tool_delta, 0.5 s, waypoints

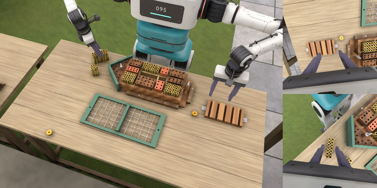R -231 948 922, 26 96 10, 34 0 -94, 48. L 366 886 589, 0 100 0, -95 0 32, 75. Base. Camera 1029, 0 83 56, 100 -1 0

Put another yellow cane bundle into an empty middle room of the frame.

R498500509500500500470 B500500500
